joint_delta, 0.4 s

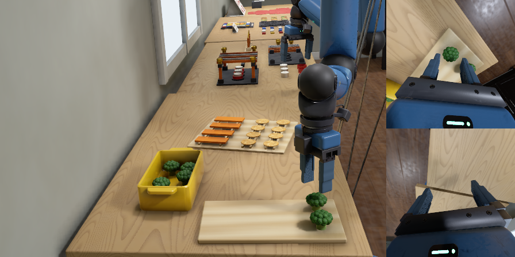R joints 27 -11 132 0 -114 19, 332 -345 160, 11 -6 -99, 72 70 4, 94. L joints 93 -4 110 0 -106 -42, 65 543 80, 0 0 -100, -78 63 0, 49. Torso joints 830. Base. Camera -137 1526 568, 42 -84 -33, -90 -42 -7

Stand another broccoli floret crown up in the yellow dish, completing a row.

L500494451500556500506 B500500500
